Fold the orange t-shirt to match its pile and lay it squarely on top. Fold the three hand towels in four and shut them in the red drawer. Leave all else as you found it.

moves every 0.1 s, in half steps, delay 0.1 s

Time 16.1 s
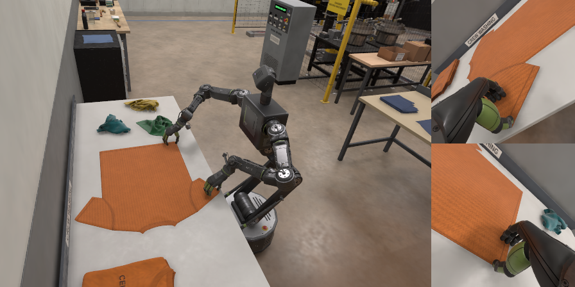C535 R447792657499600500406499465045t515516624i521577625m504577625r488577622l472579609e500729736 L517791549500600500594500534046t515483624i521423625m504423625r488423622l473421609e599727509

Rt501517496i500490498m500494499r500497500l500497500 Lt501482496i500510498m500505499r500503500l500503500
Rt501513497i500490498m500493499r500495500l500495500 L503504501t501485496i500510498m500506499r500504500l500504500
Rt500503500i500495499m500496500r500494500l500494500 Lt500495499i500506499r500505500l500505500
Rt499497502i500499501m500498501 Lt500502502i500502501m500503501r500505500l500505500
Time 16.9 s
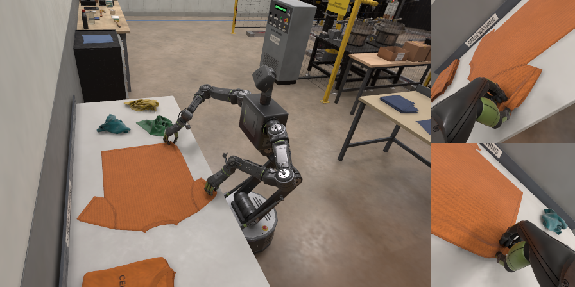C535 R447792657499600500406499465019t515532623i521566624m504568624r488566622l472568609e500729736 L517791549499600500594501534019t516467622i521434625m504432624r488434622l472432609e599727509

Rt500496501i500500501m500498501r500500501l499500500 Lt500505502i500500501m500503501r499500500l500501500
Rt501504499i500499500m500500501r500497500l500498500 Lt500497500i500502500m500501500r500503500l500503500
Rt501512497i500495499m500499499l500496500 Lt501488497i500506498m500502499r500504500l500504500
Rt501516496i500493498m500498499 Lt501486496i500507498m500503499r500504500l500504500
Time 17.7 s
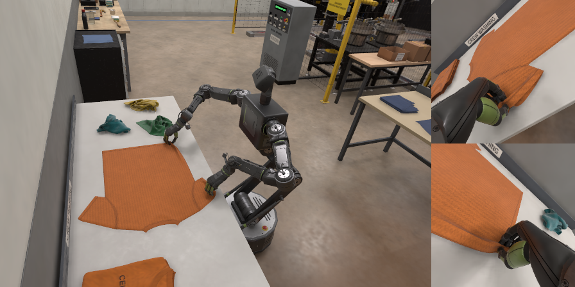C535 R447792657499600500406499465004t516543620i521561623m504565623r488564622l472566609e500729736 L517792549500600500594500534004t516457620i521440623m504436624r487437622l472436609e599728509

Rt502516492m500495499r500498500l500498500 Lt502485493i499511497m500505499r500502500l500502500
Rt502517492i499487496m500495499 Lt502483492i499513496m500505499r500502500l500502500
Rt502518491m500494499r500498500l500498500 Lt502482491i499514495m500505499r500502500l500502500
Rt502519491i499486496r500498500 Lt502481491i500515495r500502500l500502500
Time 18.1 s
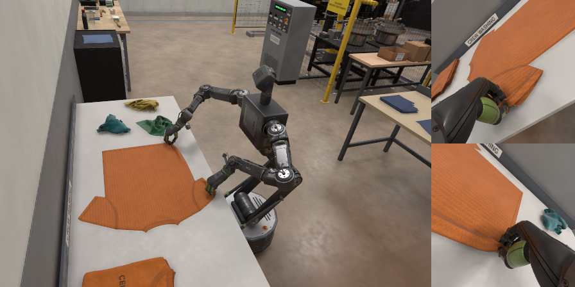C535 R447792657499600500406499465001t517545620i521561624m504562623r488561621l472563609e500729736 L517792549500600500594501534000t516455620i520440624m504441623r487440622l472438609e599728509

Rl500498500 Lt502480490i500516495m500505499r500502500l500503500
Rt502520490i500485495m501494498r500498500 Lr500502500
Rt502521490i500484495m501493498l500498500 Lt502479489i499517494m500505498r500502500l500502500
Ri499484494r500498500 Li498517493m501505498r500503500l500502500
Rt502521489l500498500 Li498518493
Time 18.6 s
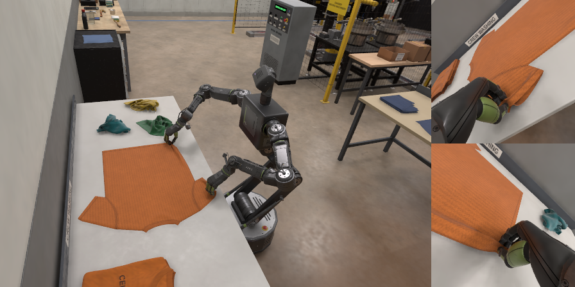C535 R447792657499600500406499465001t517545621i521561624m504561624r488558622l472561609e500729736 L517791549499600500594501534000t517454621i522440625m504442624r487443622l472441609e599727509

Rt502522489i499483494m500492497 Lt502478489
Rr500499500 Lm500505498
hold
Rt502523488i499482493r500499500l501499500 Li499519493m500506498l500501500
Lr500501500
Rm500492497 Lt503478488
Lt503477488
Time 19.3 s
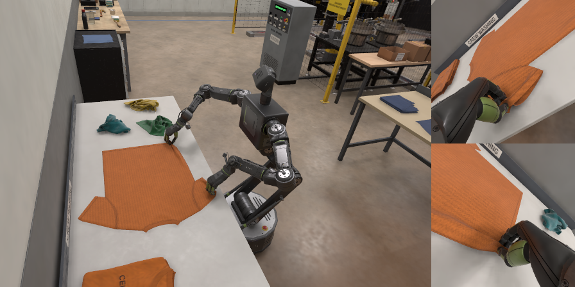C535 R447792657499600500406499465000t517545621i521560625m504560625r488556622l473558609e500729736 L517791549499600500594501534000t517454621i521440625m504443624r487446622l472444609e599727509

hold
Rr500499500 Li499519492m500506497
R501504502 L502500499l500501500
R501498502 L502496499
R503492501l500499500 L500490500i499520492r500501500
R503484501 L501484502
R503480501 L503480501
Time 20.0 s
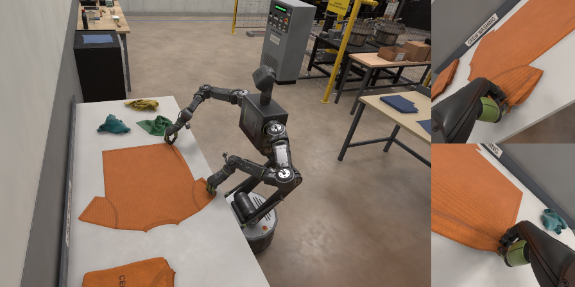C535 R447791657500600500406500465000t517545621i521561625m504560625r488555621l473557609e500729736 L517791549500600500594500534000t517454621i522440626m503443624r487446622l472445609e599727509

R503478501 L503480501m501506498
R501478502 L503482501t502477487
R501480502i499481493 L502482499e501486497
R501484502 L500484500
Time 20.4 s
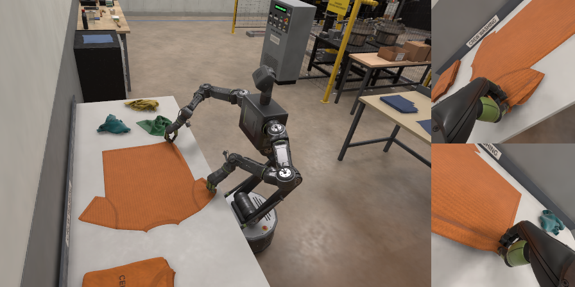C535 R447788657500600500406500465000t517545621i521561625m504560625r488555621l473557609e500727736 L517787549500600500594500534000t518454621i523440626m504444624r487447622l472445609e599726509

R500486500t502524488 L501488502
Rm501491497
hold
R503498501t502524487i498480492r500499500l500499500
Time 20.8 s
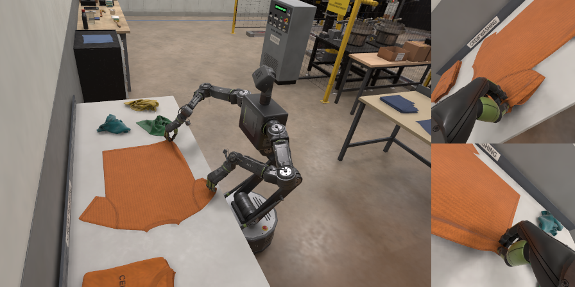C535 R447785657500600500406500465000t517545622i522561626m504560625r488555621l473557609e500726736 L517785549500600500594500534000t518454621i523440626m504445624r487447622l472445609e599724509

Rt502525487m500491496
hold
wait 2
Ri501479492r500499500
B493500500
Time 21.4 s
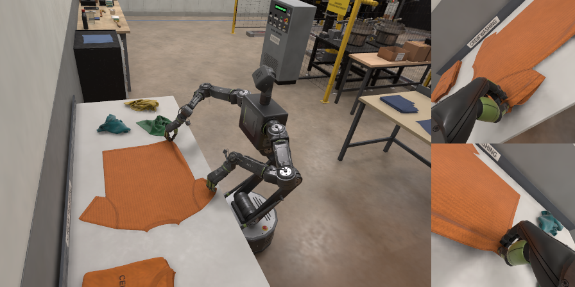C535 R447785657500600500406500465000t516545622i519561626m504560626r488554621l473556609e500726736 L517785549500600500594500534000t518454621i523440626m504445624r487447622l472445609e599724509

Rm501490496 B480500500
Rl500499500 B465500500
B453500500
B444500500
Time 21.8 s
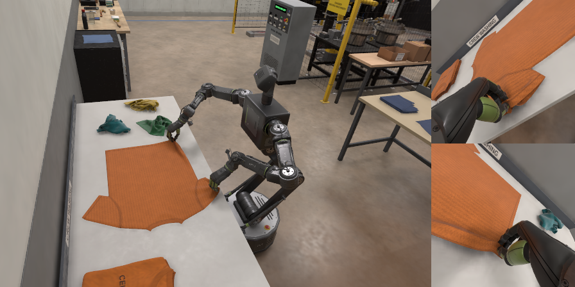C535 R451786658501600500406501465000t517545622i522561626m504560626r488553621l473556609e507726740 L521785551500600500594500534000t518454621i523440626m504445624r487447622l472445609e607724511

Rm500490495 B441500500
B443500500
B450500500
B460500500
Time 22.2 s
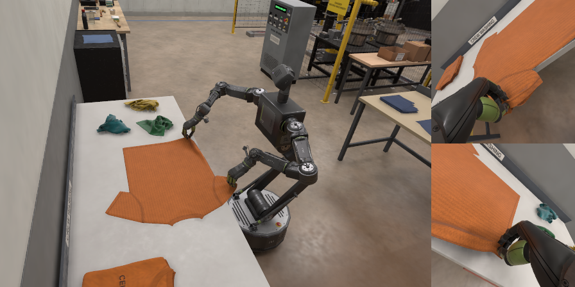C535 R478784668500600500406500465000t517545622i522561626m504559626r488553621l473555609e530726748 L549784561499600500594501534000t518454621i523440626m504445624r487447622l472445609e630724520

B473500500
B488500500
hold
hold
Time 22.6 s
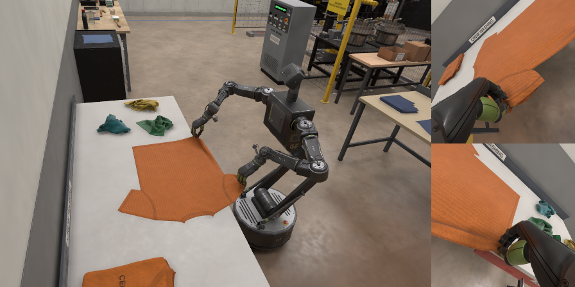C535 R491784673499600500406499465000t517545622i522561626m504559625r488553621l473555609e542726752 L561784565499600500594501534000t518454621i523440626m504445624r487447622l472445609e641724524

hold
hold
hold
hold
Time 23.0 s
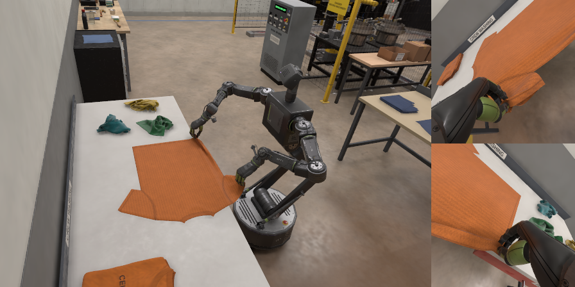C535 R489785672500600500406500465000t517545622i522561626m504559625r488553621l473555609e541726752 L559785564500600500594500534000t518454621i523440626m504445624r487447622l472445609e641724524

hold
hold
L500498500
hold
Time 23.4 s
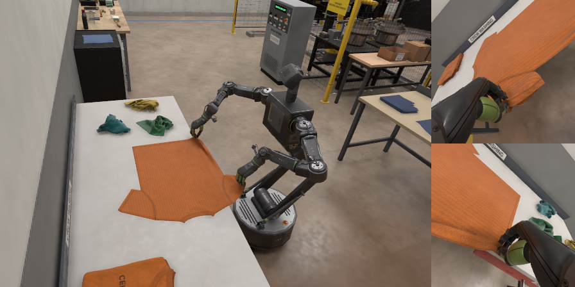C535 R489785672500600500406500465000t517545622i522561626m504559625r488553621l473555609e542726752 L559785564500600500594500534000t518454621i523440626m504445624r487447622l472445609e641724524

hold
R501496502 L498488501
R498494501 L492476497
R496492500 L482462495
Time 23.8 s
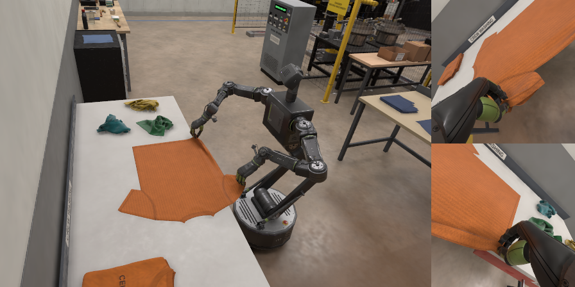C535 R489785672500600500406500465000t517545622i522561626m504559625r488553621l473555609e542726752 L559784564500600500594500534000t518454621i523440626m504445624r487447622l472445609e641724524

R495490498 L475450493
R492490497 L470446491
R492488497 L469446490
R489488496 L464448487
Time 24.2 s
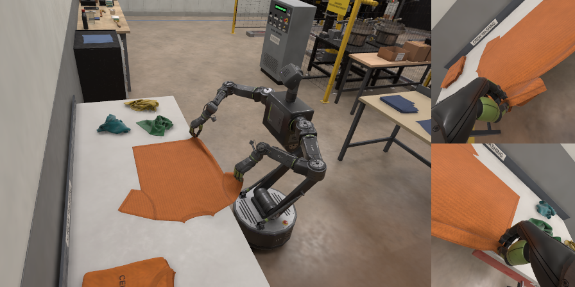C535 R488783672500600500406500465000t517545622i522561626m504559625r488553621l473555609e541726751 L555776563500600500594500534000t518454621i523440626m504445624r487447622l472445609e638722524

R489488496 L461452486
R489490496 L457456486
R488490497 L456460484
R485490496 L452464484
